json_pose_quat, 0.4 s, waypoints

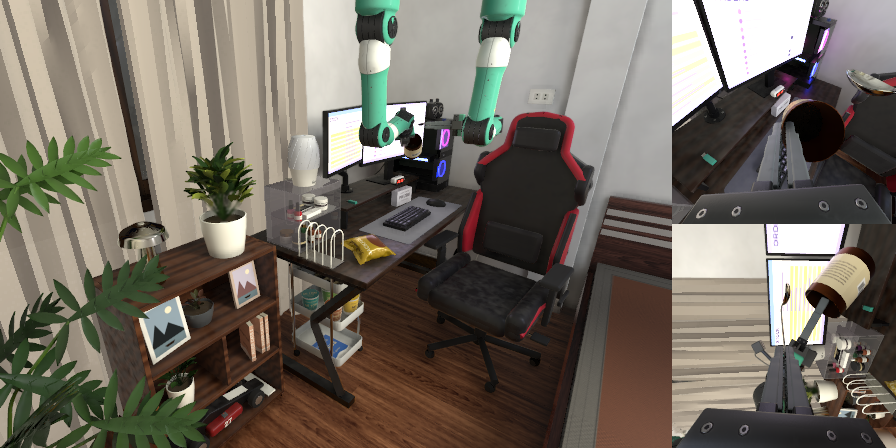R 254 -112 1187, 62 78 -6, -11 1 -99, 2. L 373 -61 1095, 79 -34 -51, -28 -94 20, 5. Base. Camera -1170 547 1368, 91 -18 -37, -19 -98 1
{"right": {"position": [0.254, -0.112, 1.187], "rotation": [0.657, -0.675, 0.274, -0.194], "gripper": 0.002}, "left": {"position": [0.373, -0.061, 1.095], "rotation": [0.156, 0.865, -0.077, 0.471], "gripper": 0.005}, "base": [0.000, 0.000, 0.000]}

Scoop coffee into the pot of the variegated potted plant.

{"right": {"position": [0.254, -0.113, 1.187], "rotation": [0.657, -0.675, 0.274, -0.195], "gripper": 0.000}, "left": {"rotation": [0.155, 0.865, -0.076, 0.472], "gripper": 0.003}, "base": [-0.060, 0.029, 0.244]}
